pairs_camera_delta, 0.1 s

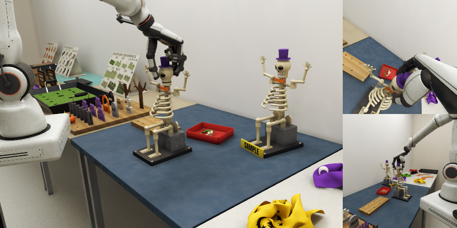R -21 -157 1237, 7 95 31, 82 -23 53, 63, tips 21 24 177, 34 109 178, 9 108 178, -14 58 88, -31 56 81. Camera 542, -7 -95 -30

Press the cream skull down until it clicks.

position x=+0 y=-1 z=+0 grip=+1 thumb thumb_x=+0 thumb_y=+0 thumb_z=+0 index index_x=+0 index_y=+0 index_z=+0 middle middle_x=+0 middle_y=+0 middle_z=+0 ring ring_x=+0 ring_y=-2 ring_z=+4 little little_x=+0 little_y=+1 little_z=+2
